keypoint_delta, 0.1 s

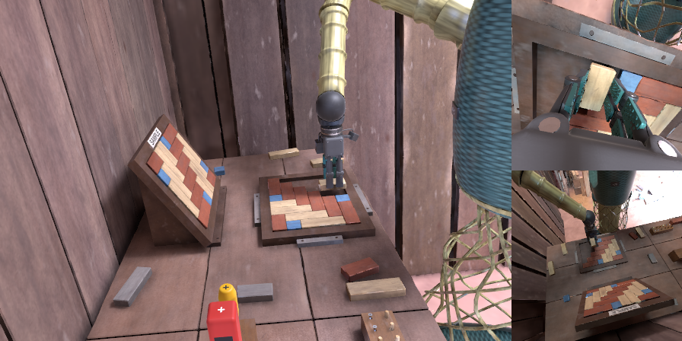R 182 574 1138, 1 100 0, 1 0 -100, 39. Base. Camera 642, -4 42 91, 99 10 0

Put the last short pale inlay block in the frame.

R500505499499500492499500511 B500500500
